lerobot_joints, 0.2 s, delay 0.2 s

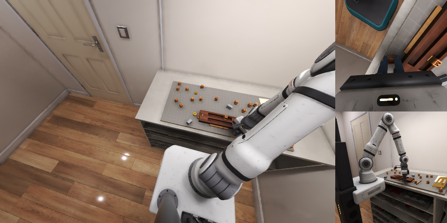R joints 31 28 137 0 15 -158, 365 -183 891, 0 0 -100, 80 59 0, 18. Torso joints 557. Base. Camera -9 168 1574, 52 14 -84, 26 -97 0
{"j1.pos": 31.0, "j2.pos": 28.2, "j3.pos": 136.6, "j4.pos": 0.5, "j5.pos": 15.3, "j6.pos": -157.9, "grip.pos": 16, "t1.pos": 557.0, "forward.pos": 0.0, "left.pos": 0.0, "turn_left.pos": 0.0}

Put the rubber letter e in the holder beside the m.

{"j1.pos": 31.0, "j2.pos": 26.7, "j3.pos": 136.6, "j4.pos": 0.5, "j5.pos": 16.8, "j6.pos": -157.8, "grip.pos": 0, "t1.pos": 557.1, "forward.pos": 0.0, "left.pos": 0.0, "turn_left.pos": 0.0}
